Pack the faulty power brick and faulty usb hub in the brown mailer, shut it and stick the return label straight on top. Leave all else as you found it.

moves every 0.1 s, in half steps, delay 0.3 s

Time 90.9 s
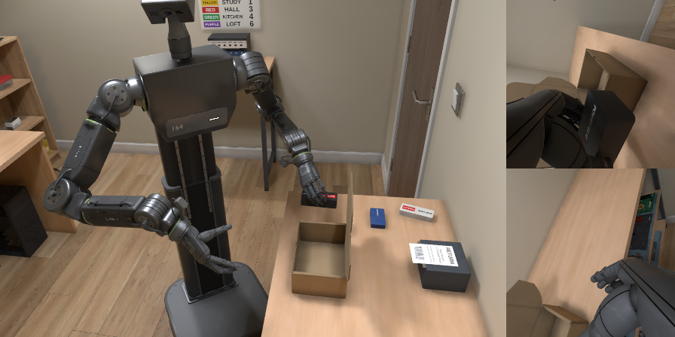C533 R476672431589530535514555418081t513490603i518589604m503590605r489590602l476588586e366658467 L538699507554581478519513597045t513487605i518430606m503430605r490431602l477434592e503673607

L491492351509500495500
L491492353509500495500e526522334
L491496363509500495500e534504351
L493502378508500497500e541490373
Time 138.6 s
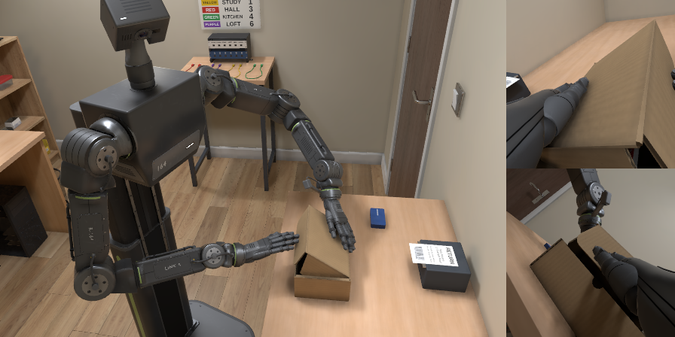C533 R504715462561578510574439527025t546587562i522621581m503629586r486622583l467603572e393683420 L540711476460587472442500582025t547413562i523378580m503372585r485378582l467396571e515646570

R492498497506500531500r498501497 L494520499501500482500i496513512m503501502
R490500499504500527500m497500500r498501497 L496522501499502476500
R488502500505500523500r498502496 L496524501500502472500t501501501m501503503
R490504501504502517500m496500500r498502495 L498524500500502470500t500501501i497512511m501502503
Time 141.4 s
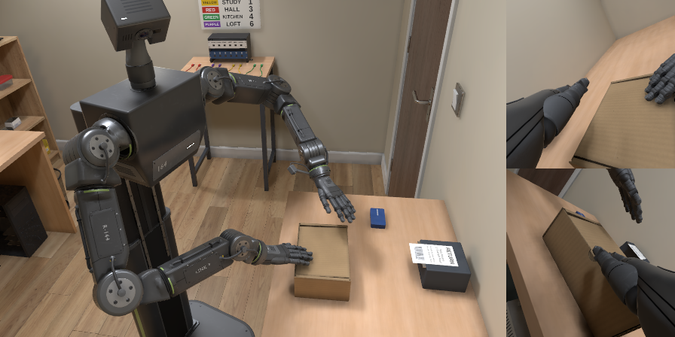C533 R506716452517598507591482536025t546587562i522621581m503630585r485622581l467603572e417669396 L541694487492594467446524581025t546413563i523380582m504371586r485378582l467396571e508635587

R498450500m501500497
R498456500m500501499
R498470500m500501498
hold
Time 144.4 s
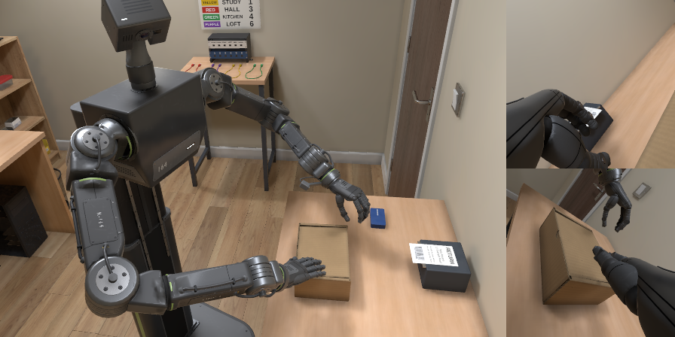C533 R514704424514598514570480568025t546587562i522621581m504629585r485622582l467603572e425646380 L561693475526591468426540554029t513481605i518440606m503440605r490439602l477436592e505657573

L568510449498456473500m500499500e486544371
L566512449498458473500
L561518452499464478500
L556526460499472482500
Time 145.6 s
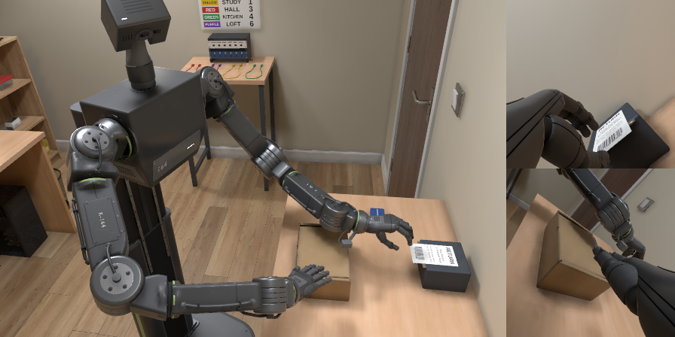C533 R517703416514597518560477576025t546587562i522621581m504629585r485622582l467603572e427647381 L590702457563577489424564513026t513480604i518441606m503441605r490441602l477439592e501672527

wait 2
L499498504
R497498504
hold
R499498504
hold
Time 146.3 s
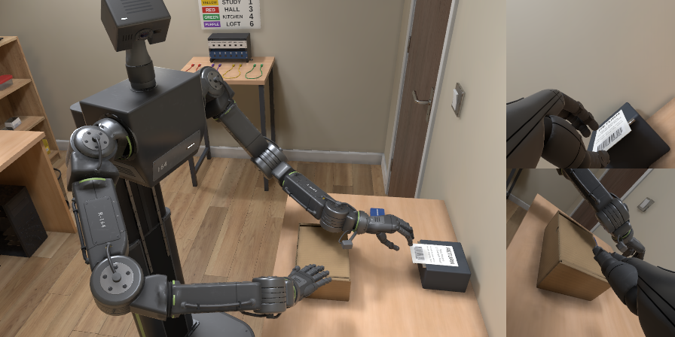C533 R517703416514597518560477576025t546587562i522621581m504629585r485622582l467603572e427647381 L590702457563577489424564513026t513480604i518441606m503441605r490441602l477439592e501672527

hold
R498498502
L500500502
L506508501
L512518500t500497500i500503500m500503500r500503500l500503500
L520526499t500496499i500503499m500501499
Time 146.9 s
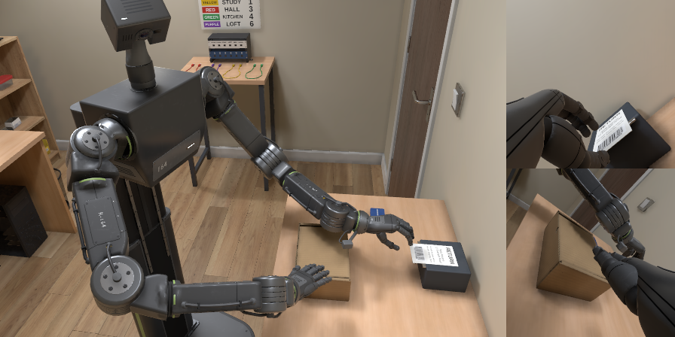C533 R517703416514597518560477576025t546587562i522621581m504629585r485622582l467603572e427647381 L590702458563577489424564513026t513480604i518441606m503441605r490441602l477439592e501672527

L527530498t500491498i500505498m500502499
L529524496t500499500i500502500m500501500
L529516496t500495499i500503500m500502500
L525506498t501492498i500505499m500503500
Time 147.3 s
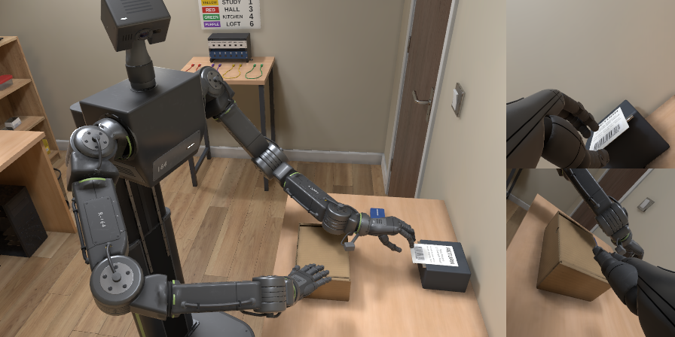C533 R517703416514597518560477576025t546587562i522621581m504629585r485622582l467603572e427647381 L592705457563577489424564513021t513477604i518444605m503443605r490444602l477442592e502671524

L520502499t500503501i500499500m500501500
hold
L506498501i500496501
hold
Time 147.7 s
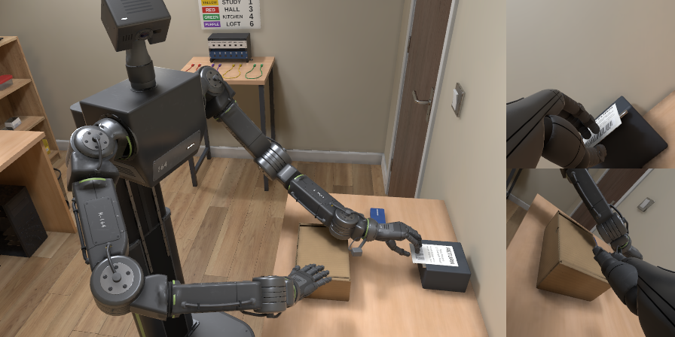C533 R517703416514597518560477576025t546587562i522621581m504629585r485622582l467603572e427647381 L597708456563577489424564513010t513470602i518449604m503445605r490444602l477442592e504668519

hold
L498498502
Lt500497500i500502500m500502500r500503500l500503500
Lt500494500i500504500m500504500r500505500l500505500
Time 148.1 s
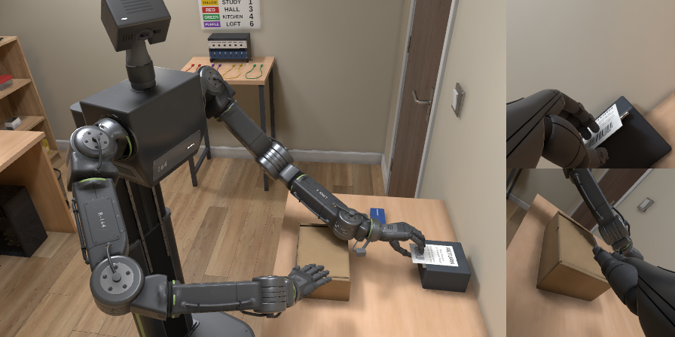C533 R517703416514597518560477576025t546587562i522621581m504629585r485622582l467603572e427647381 L599708456563577489424564513020t513477605i518445605m503445605r490444602l477442592e505667518

Li500504500r500505500l500505500
Lt500495500i500504500m500504500r500506500l500505500
Lt500495500i500504500m500504500r500505500l500505500
Lt500495500i500504500m500499500r500506500l500505500
Lt500496500i500505500r500506500l500505500
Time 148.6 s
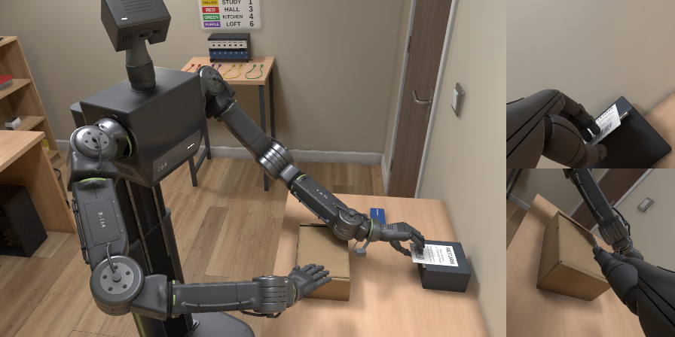C533 R517703416514597518560477576025t546587562i522621581m504629585r485622582l467603572e427647381 L599708456563577489424564513010t513471605i518449605m503449605r490450602l476447592e505667518

Lt501494498i500502499m500502499r500501499
Lt501491496i500503498r500503499
hold
Lt501491498i499505499m500503500r500502499l501501500
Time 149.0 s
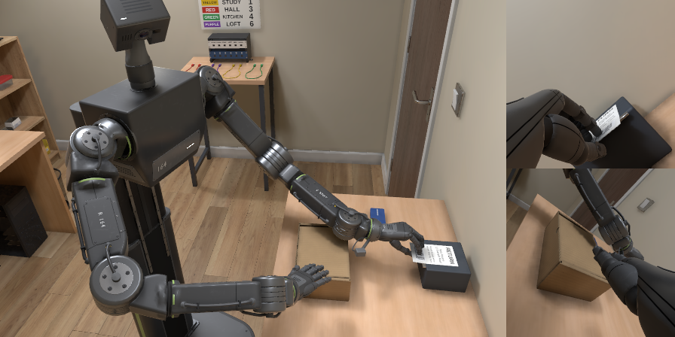C533 R516702416514597518560477576025t546587562i522621581m504629585r485622582l467603572e427647381 L599708456563577489425564513009t512471605i518451606m503449605r490453603l476453592e505667518

L500496502
L500486502t501492498m500503499r500503499
L502470502t501491497i500505498m500504499r500502499
L504450503t501491497i500507498m501504499l500501500
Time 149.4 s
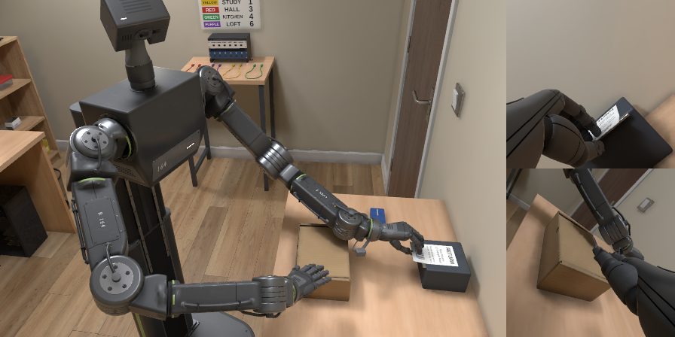C533 R516702416514597518560477576025t546587562i522621581m504629585r485622582l467603572e427647381 L599708456564576489425564513005t512468604i518452605m503450605r489453603l477454592e505667518

L504428501t501492497i500507497r501503499
L502408502t501492497m500503499r501501500e517492525
L498398502t501491496i499507497m500504498r500501500e519490525
L492398503498500498500t501491496e516490527
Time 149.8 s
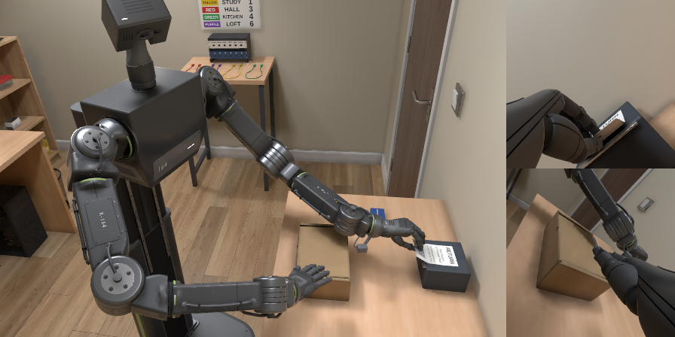C533 R517703416514597518561477576025t546587562i522621581m504629585r485622582l467603572e427647381 L600701456563577489424564513000t513463603i518454605m504453605r489455602l477455592e505668521

L467414503499500496500
L441436506499500492500i500508497r500501500
L404462508500500488500
L379482513498500486500
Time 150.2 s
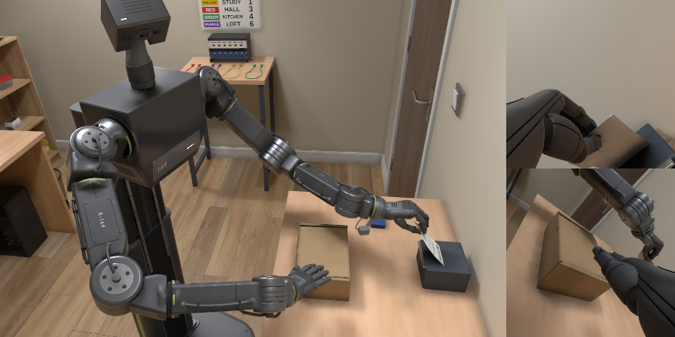C533 R517702416514597518560477576025t546587562i522621581m504629585r485622582l467603572e427647381 L598685456564576489425565513000t513462603i517454605m504453605r489456602l477456592e508667526

L361496514498498484500e437550547
L355502513498498484500
L355504513498498484500
L355504513498500484500
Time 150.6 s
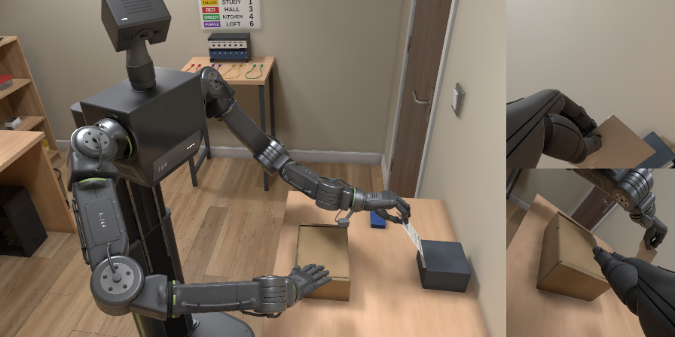C533 R516702416514597518560477576025t546587562i522621581m504629585r485622582l467603572e427647381 L581680458569571488430570513000t513462603i517454605m504453605r490457602l477456592e500674534

L355504513498498484500e405542525
L355504511498498484500e387544516
L363504512498498486500e381538511
L377506511498498486500e388530508
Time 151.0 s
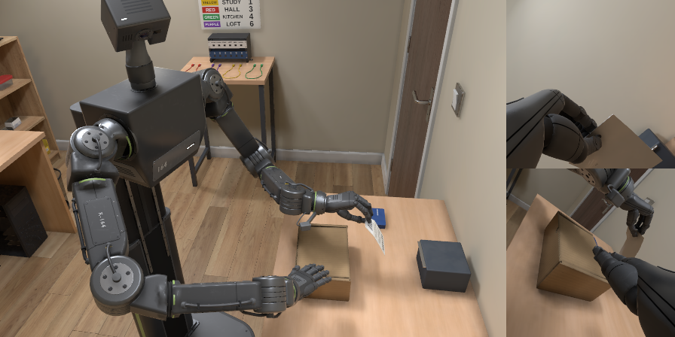C533 R517703416514597518560477576025t546587562i522621581m504629585r485622582l467603572e427647381 L558681460575565488436576512000t513462603i517454605m504453605r490457602l477456592e487681541

L408508509e416518508
L437512505499500492500
L467508503
hold
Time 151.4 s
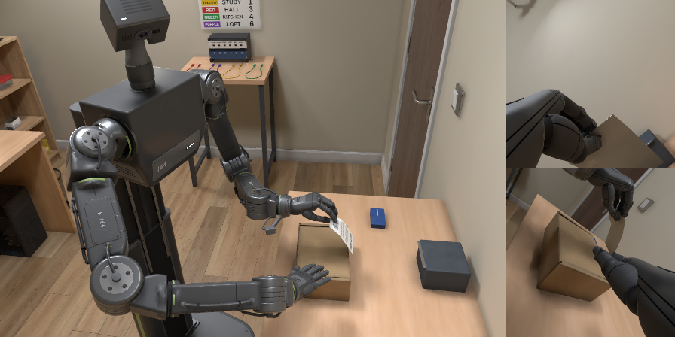C533 R516702416514597518560477576025t546587562i522621581m504629585r485622582l467603572e427647381 L537681462580559488442581510000t513462603i517454605m504453605r490457602l477456592e469686543

L493502503
hold
hold
hold
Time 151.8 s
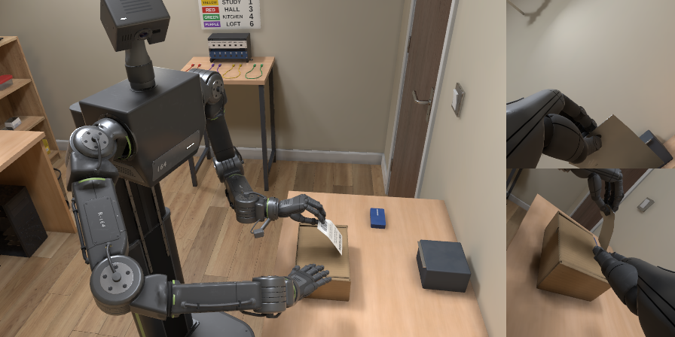C533 R517703416514597518560477576025t546587562i522621581m504629585r485622582l467603572e427647381 L534682462581557488444582510000t513462603i517454605m504453605r490457602l477456592e466687544

L500502500498496500500t501492497r500501500
L502508500498494500500
L500520500496494499500
L498530502
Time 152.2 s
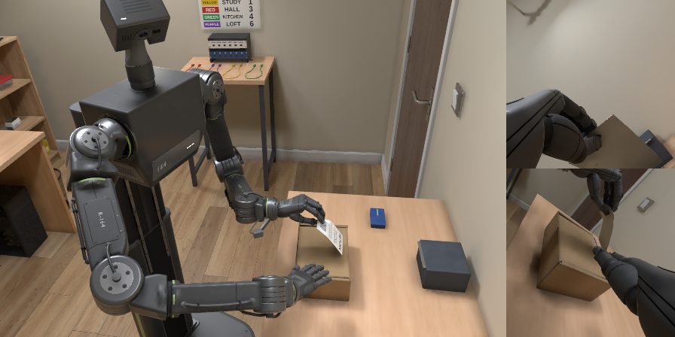C533 R516702416514597518560477576025t546587562i522621581m504629585r485622582l467603572e427647381 L533682462581557488444582510000t513462603i517454605m504453605r490457602l477456592e466687544

L488540502498496500500
R501498506 L479542505
R509502523500498500500 L473544506
R521506548502496500500 L471544506
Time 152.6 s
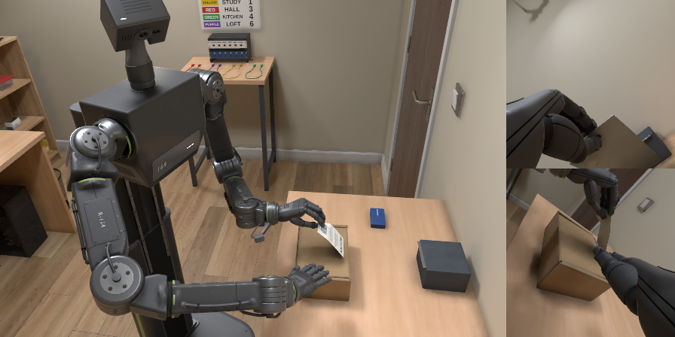C533 R516703416514597518560477576025t546587562i522621581m504629585r485622582l467603572e427647381 L533686462582557489444582507000t513463603i517454605m504453605r490458602l477456592e465687542

R539512580502494502500e558512535 L471546506
R555516607504492503500e577514552 L473546506
R563518624504490503500 L479542505
R565522625504490501500 L485536506
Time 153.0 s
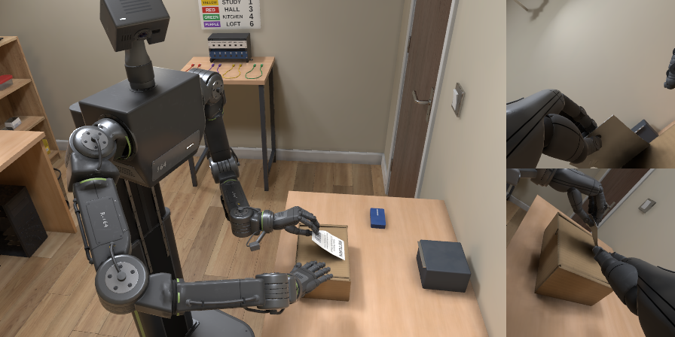C533 R520704422514597519559477577025t546587562i522621581m504629585r485622582l467603572e431648384 L529694463582557490444582506000t513463603i517454605m504453605r490458602l477456592e462687543

R552532604502492500500 L489524505
R535542576
R518548545
R507550521
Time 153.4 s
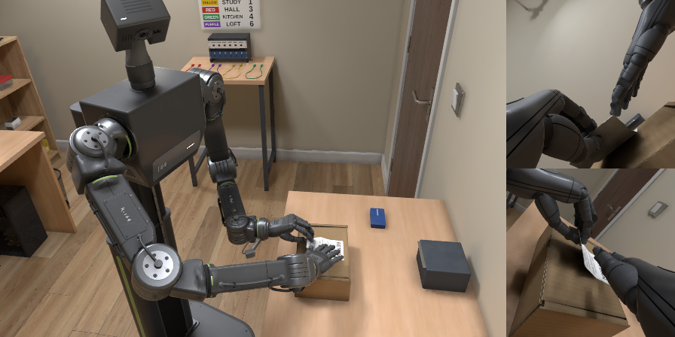C533 R530708441511597522555476580025t546587562i522621581m504629585r485622582l467603572e445651395 L526701463582557490444582506000t513463603i517454605m504453605r490458602l477456592e461687543

R499542508 L498498500
R497532504 Lt500494498i500506498m500503499r500501500
R496518501500500500500t501500500r500501499 Lt500498499i500502499m500501499
Rr499500500 Lt500500499i500499500m500499500r500499500
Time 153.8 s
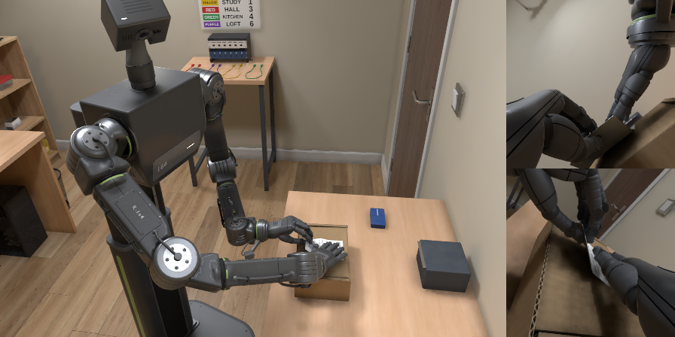C533 R533715447511597522555476580025t546587562i522621581m504629585r485622582l467603572e449655402 L526701463582557490443582506000t513463603i517454605m504453605r490458602l477456592e460687543

Rt501499501m499498503 Lt500501500i500498500m500498500r500498500l500498500
Rt502499501i500498502m499496505r499498502 Li500497500m500497500r500497500l500497500
R498506502t502498502m498497504 Lt500501500i500497500m500496500r500497500l500496500
Ri500498503m498496506r499497503 Lt500506500i500494500m500494500r500492500l500494500
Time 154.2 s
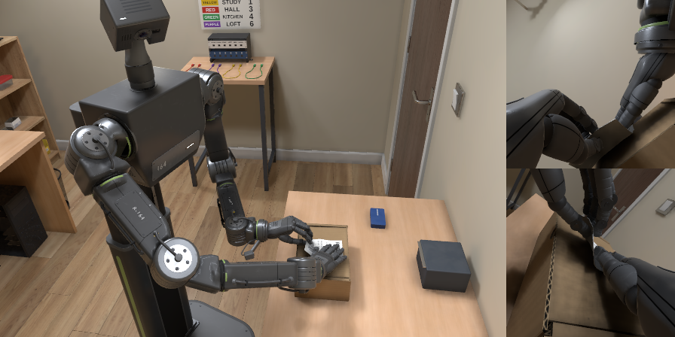C533 R533717447512597523555474580026t545588561i522622580m505632582r485625579l467603572e449657404 L526701463582557490443582507000t512465603i518454605m504453604r490458602l477456592e460687543

Rt503498501m498495506 Lt500509500m500495501r500491500l500494500
Ri501497503r499496503 Lt500510500i500495501r500492500l500493500
Rr499496503 Lt501509501r500495500l500494500
Rt501500500m499494506r499497502 L498500502m500499500
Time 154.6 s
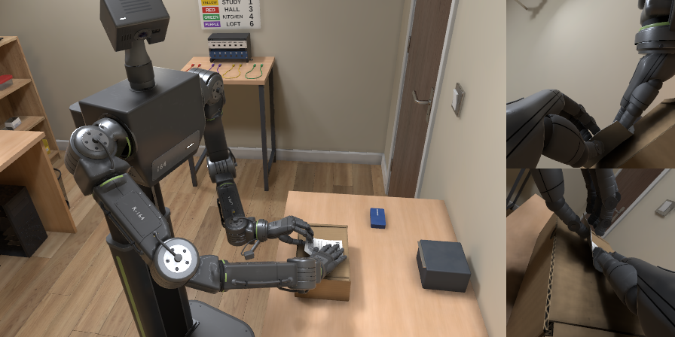C533 R533717447513596524554473580027t546587563i522622580m504632583r485624580l467603572e448657404 L526701463582557490443582507011t512471604i518448604m503447604r490450602l477449592e460687543

Rt500501499m499494507r499496503 L488498502t501504500
Rt499501499i501498503m499493507r499497501 L477498505500502500500
Ri500497503r499497502 L466496513500506502500t500501500
Ri500498503m498493508r499498500 L459494528501512504500t499500500e473494547
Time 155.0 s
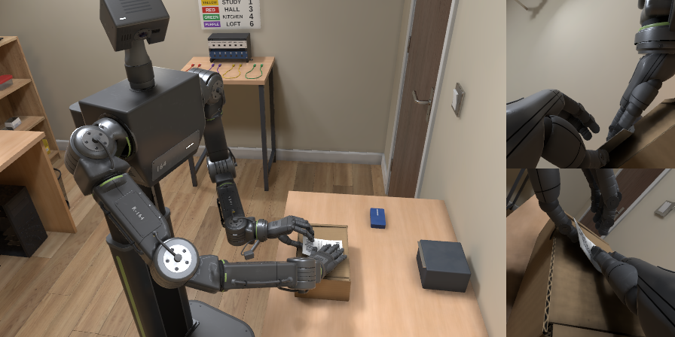C533 R533717447513596524554473580026t548587563i522620581m504630583r485623581l467603572e448657404 L525701463582557490444582506022t513479605i518446605m503446605r490445602l477443592e460687543

Rm497494507r499498500 L472492551503524508500t499499500e476486583
Ri499498503m497493508r500497501 L496492568503536510500t500497500e499470617
Ri499499502m498492509 L523496576504544513500t500497500e537456635
Rm498491510r501498503 L544500573504546513500t500497500
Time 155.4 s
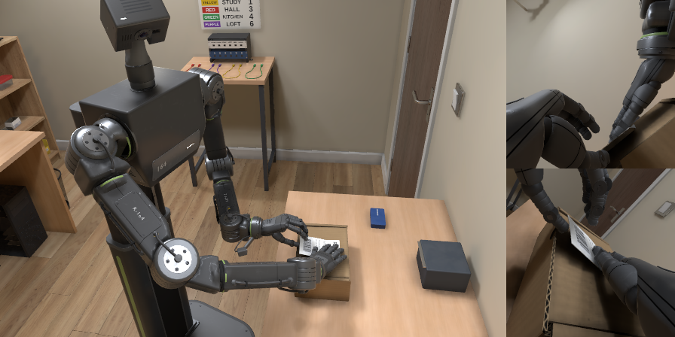C533 R533717447513596524554473580026t547587562i523621581m504631583r484622579l467603572e448657404 L520701467580559486442581511022t513480604i518446605m503445605r490445602l477443592e457686550

Ri500498502 L554512558505542511500
Ri500497503m498491510r501498503 L555522542503536508500
Ri500498501r501498503 L541528526501522506500
R498510502r501498503 L522528515
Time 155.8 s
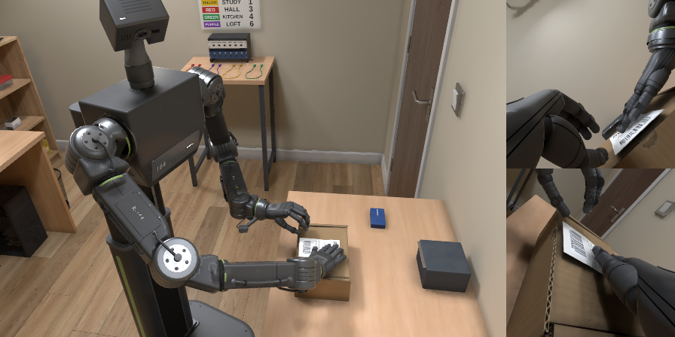C533 R533717447513596524554473580026t547587562i523621582m504630584r485621580l467603572e448657404 L525701478569565469441576527019t513476604i518446605m503445605r490445602l477443592e465678571

R496512514497506504500m498490510r501498503 L507520505
R492514527499514504500i499499500r501498503e495502495 L502514502t499504501
R474518541501526504500i500499500r501498503e477504478 Lt498507502
R456520550503534505500i500500499m499492508r501497504e465498463 L502508500t498510503
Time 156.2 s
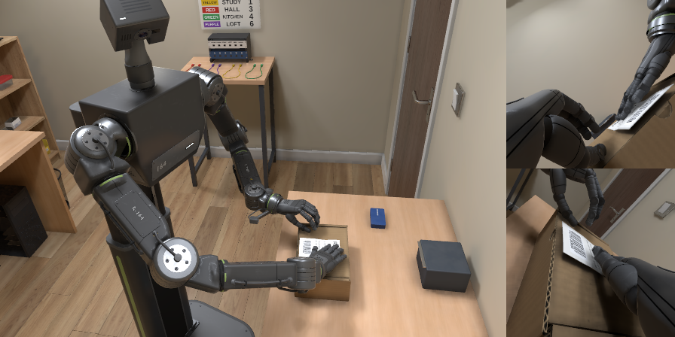C533 R533717448513596524555472579025t547587562i522620583m503630585r485621581l467603572e448657404 L530705481564567462442575533012t514470603i518446605m503445605r490445602l477443592e470675576

R434522549503538505500i501500499m501491508r501498503e457490451 Lt499512503
R418520551503538505500i502500498m502491509r502497504e441508459 Lt499514503
R408518549503536505500i503500498m503490510r502497504e411548485 Lt498515503
R404516547504538503500i504500498m504490511e380588519 Lt497517503
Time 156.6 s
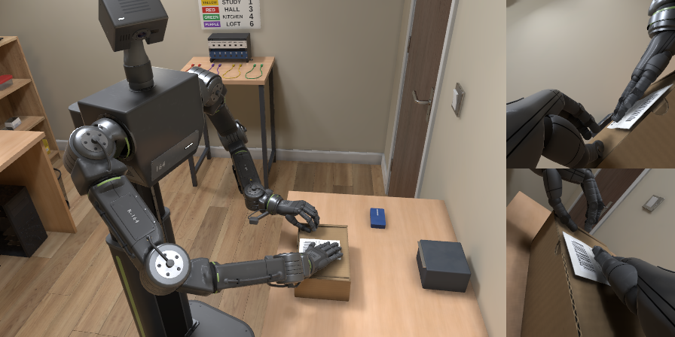C533 R528718454519595525568469567025t547587562i520620582m498630584r484623580l467603572e442658399 L530705481564567462442574533010t513468603i518446605m503445605r490445602l477443592e470674576

R408516535504538503500i504500498m505489511r502496505e364600543 Lt497518503
R417516518501538504500i504501497r502495506e369586552 Lt497520503
R439512487499528504500i502502496m506488512r502495507l500499501e403546526 Lt497521503
R466512459i501502495m506488512 L502508500502500500500t496523503
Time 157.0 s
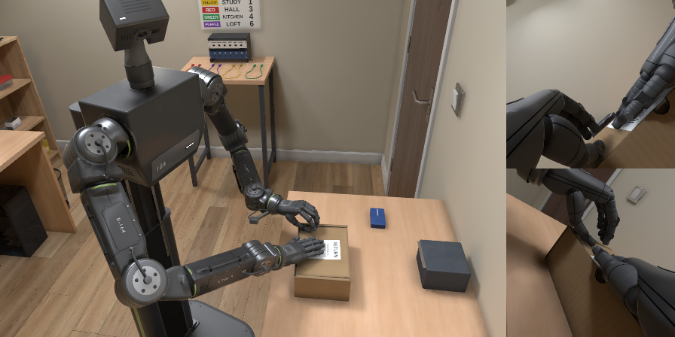C533 R514719462525594525580466549026t547587562i523621581m499630583r485624579l467604571e425669400 L530705481564567462442574533011t514469603i518446605m503445605r490445602l477443592e470675576

R505510448497500506500i499502497r501494507 Lt496524503
R542508449499488506500i498501498r499494507l500499501 Lt495525502
R571508456499480508500r498493507 Lt495526502
R586508462499478508500m494489511r498493507 Lt495527502
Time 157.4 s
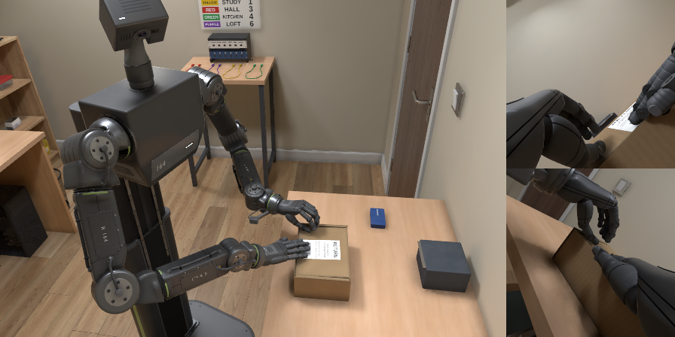C533 R507719459528593522585465540025t547587562i524621580m510629585r489623580l467604571e413673401 L530705481564567462442575533012t515470603i518446605m503445605r490445602l477443592e470675576

R590506467497478508500i500501498m493490511r497493507 Lt495528502
R586504464495482509500m492490510r497495505l499499501e614420494 Lt496529501
R576496461495486509500i500501498m491490510r496495505e571464514 L501506504t496530501
R557470456495486509500i500501498m491490509l499500500 L501484508t496531501
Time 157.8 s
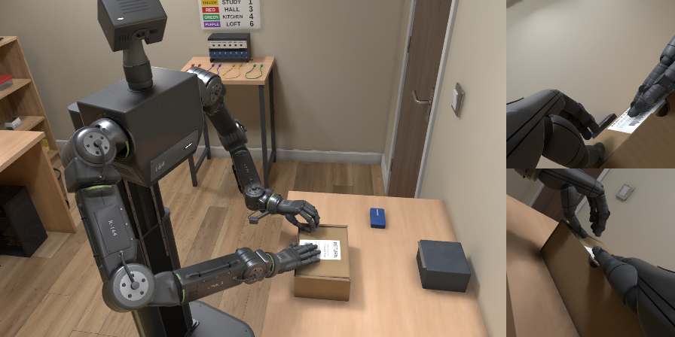C533 R516719454527593526579463549024t547587562i523620582m512628586r490622582l467603571e426664395 L530705481564567462443575534013t513471603i518446605m503445605r490445602l477443592e470675576

R534444448495484509500m490491509r495496504l500501499 L499458520t495531501
R506422430488486510500m493492507r495497503 L497434552t495529500
R482412415484490510500m496499501r498502498 L491420579t496521499e516426583
R462410401480492509500m501507493r500504496 L487420589t499501500e517412589
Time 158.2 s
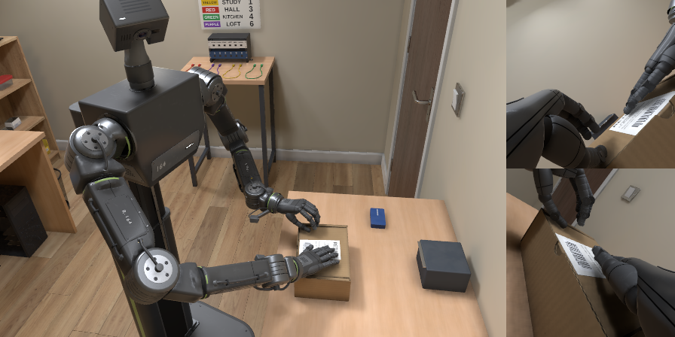C533 R528715447522594527574467558021t547587562i522619583m504622593r486618586l466603572e440655393 L530702482564567462442574534024t512482605i518446605m503445605r490445602l477443592e470673578

R456416401479494507500m503509491r502504496 L487432577t503481501e517416575
R460428411481494507500m503507493 L491458549t503477500e512444544
R470446431485496506500m502504496 Lt503481499
R482468459
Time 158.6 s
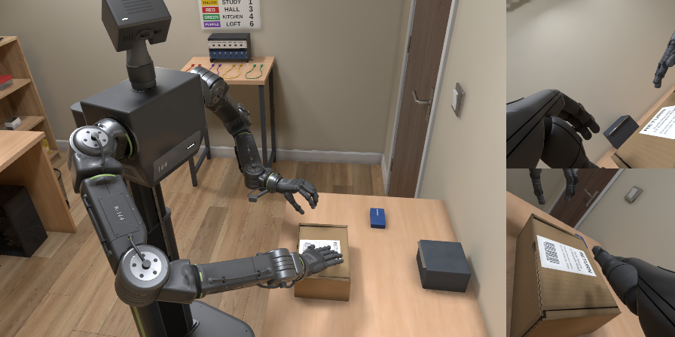C533 R524701432516597518572476565022t547587562i522619583m502625590r484621583l466603571e435643383 L529690495564567462442574534037t510495605i518446605m503445605r490445602l477443592e473661592

R491484480
hold
L498498502
hold
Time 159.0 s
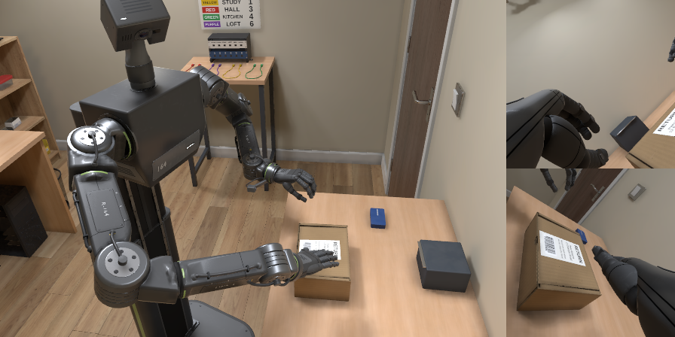C533 R520694423513598512571482568024t547587562i522619583m504629586r485621582l466603571e432637379 L529687497564567463442574534019t512477604i518446605m503445605r490445602l477443592e474657594

hold
hold
L498500500
R498500500
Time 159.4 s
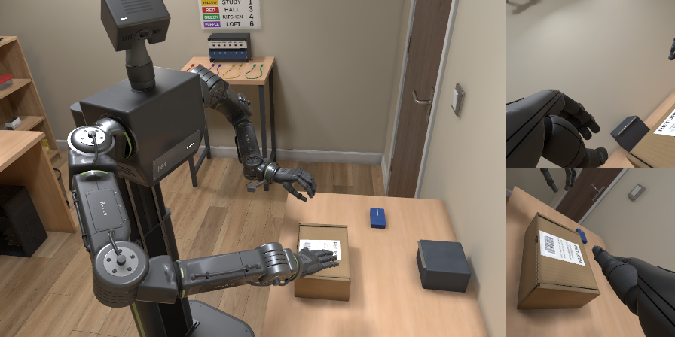C533 R520694423513598512571483568024t547587562i522619583m504629586r485621582l466603571e431636378 L529687498564567463442574534019t513476604i518446605m503445605r490445602l477443592e474657594

hold
L498500500
R498500500
hold
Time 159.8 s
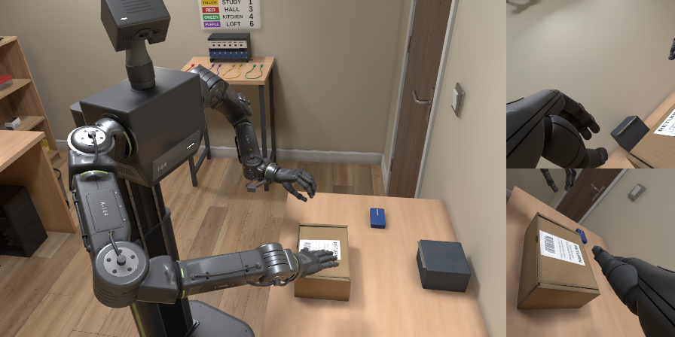C533 R520694423513598512571483568024t547587562i522619583m504629586r485621582l466603571e431636378 L529687497564567463442574534019t513476604i518446605m503445605r490445602l477443592e474657594

hold
hold
hold
hold
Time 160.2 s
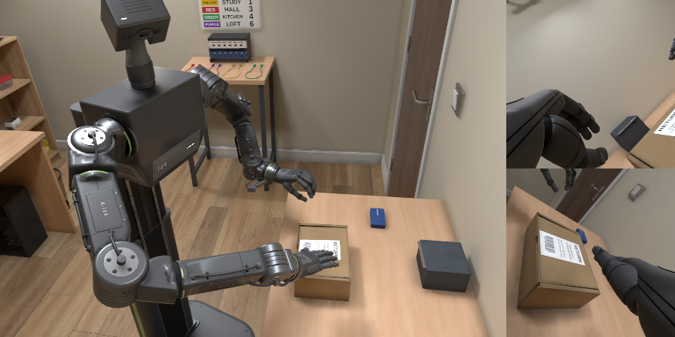C533 R520694423513598512571483568024t547587562i522619583m504629586r485621582l466603571e431636378 L529687497564567463442574534019t513476604i518446605m503445605r490445602l477443592e474657594

done
